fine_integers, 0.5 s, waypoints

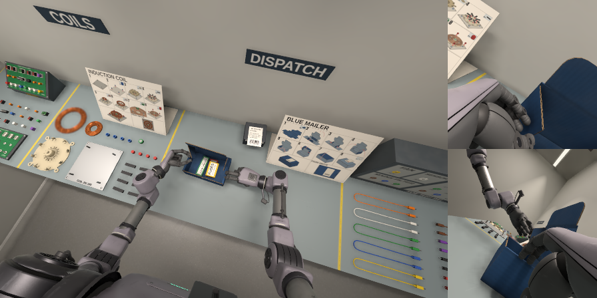R 395 20 919, 3 63 -78, 2 78 63, 73, tips 15 3 125, 24 90 125, 5 92 126, -11 40 66, -27 38 60. L 417 253 997, 39 -83 -39, -90 -44 5, 12, tips 16 -33 124, 22 -60 125, 5 -59 125, -12 -41 60, -27 -39 54. Base. Camera 214 16 1787, 35 10 -93, 28 -96 0
39486,2023,91880,462,29404,10377,7317,1499,270,12475,2441,8958,12471,500,9215,12608,-1127,3981,6637,-2702,3753,5977,41663,25269,99672,18895,-11317,12139,1154,1624,-3280,12371,2161,-5997,12474,500,-5872,12471,-1154,-4117,5973,-2746,-3907,5377,0,0,0

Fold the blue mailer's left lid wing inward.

39253,1924,90681,668,29774,9672,5807,1503,273,12411,2441,8962,12578,500,6710,12418,-1128,4028,6640,-2703,3751,6000,42347,22931,100067,17515,-10570,12803,3095,1529,-2348,12443,2274,-6971,12360,500,-6754,12561,-1146,-3977,6583,-2722,-3811,5864,17,10,3
